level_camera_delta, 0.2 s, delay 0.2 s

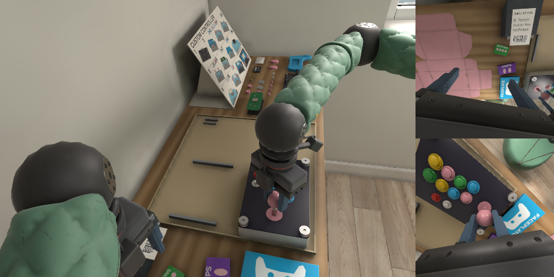R 92 534 393, 0 100 0, 58 0 -81, 33. L -158 404 176, 0 100 0, 53 0 85, 110. Base. Camera 1447, -7 65 76, 99 11 0

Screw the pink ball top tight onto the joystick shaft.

R500503501500500500491 L500500500 B500500500
